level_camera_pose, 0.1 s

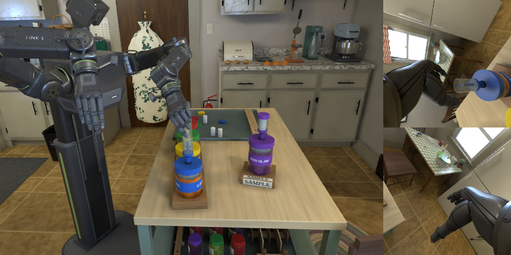R -249 262 686, 0 100 0, 32 0 -95, 81, tips 13 -10 103, 18 89 104, 3 90 105, -11 90 102, -24 88 86. L -24 342 777, 51 85 -11, 11 6 99, 37, tips 13 -5 104, 13 -73 106, 5 -37 62, -9 -34 56, -18 -33 50. Base. Camera 1447, -1 39 92, 100 2 0
R438566422500600500532500405081t500500500i500500500m500500500r500500500l500500500 L494585444551585489511506599037t500500500i500500500m500500500r500500500l500500500 B500500500

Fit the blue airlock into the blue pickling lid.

R438566421500600500532500405081 L494585444532595492506507600037t501500500i501500500l500500499
